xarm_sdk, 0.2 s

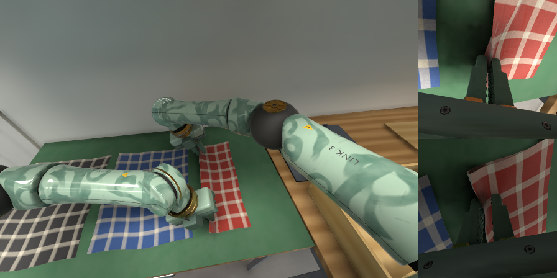R 571 -53 22, -2 -42 -91, 0 -91 42, 12. L 337 -41 21, -1 -42 -91, -1 -91 42, 5. Base. Head -10 46. Camera 180 -14 493, 68 -12 -72, -17 -98 0
right.set_servo_cartesian([571.4, -53.3, 22.2, 155.4, 1.0, -0.7])
right.set_gripper_position(94)
left.set_servo_cartesian([336.9, -41.2, 21.1, 155.2, 0.0, -0.6])
left.set_gripper_position(36)
base.move(0.0, 0.0, 0.0)
head.move(-10.1, 45.9)

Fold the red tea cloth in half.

right.set_servo_cartesian([571.0, -52.0, 23.5, 155.3, 0.8, -0.8])
right.set_gripper_position(132)
left.set_servo_cartesian([336.6, -40.0, 22.6, 155.1, 0.1, -0.6])
left.set_gripper_position(97)
